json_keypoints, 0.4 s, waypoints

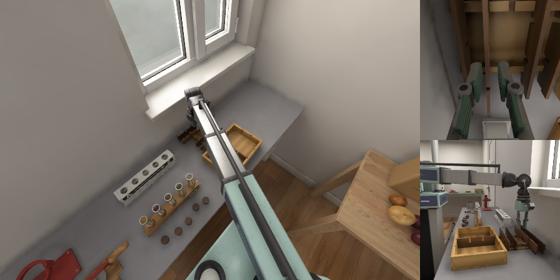R 389 688 86, 0 0 -100, 3 -100 0, 20. Base. Head 44 57. Camera 6 218 856, 40 38 -84, 69 -73 0
{"arm": {"points": [387.9, 688.5, 206.3, 387.9, 708.0, 86.2, 389.1, 668.0, 86.3]}, "base": [0.0, 0.0, 0.000], "head": [0.760, 0.993]}

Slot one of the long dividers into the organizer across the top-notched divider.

{"arm": {"points": [387.9, 691.3, 153.5, 387.8, 711.7, 33.6, 387.8, 671.7, 33.5]}, "base": [-0.2, 0.0, 0.000]}
